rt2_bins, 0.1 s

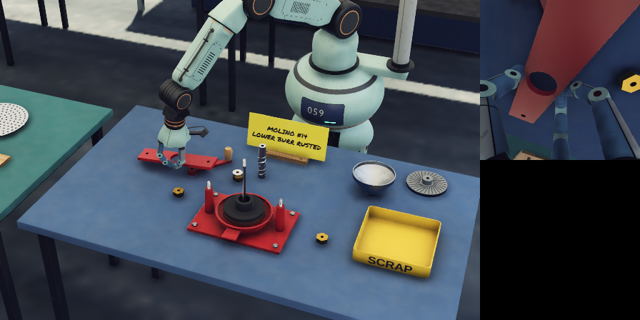R 486 -351 824, -6 -12 -99, 100 0 -6, 34, tips 0 -60 146, 6 5 143, -5 5 143. Base. Camera 2041 475 2047, -77 -30 -57, -36 93 0

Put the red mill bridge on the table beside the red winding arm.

0 128 128 123 128 127 128 221 128 128 128 128 128 128 128 128 128 128 128 128
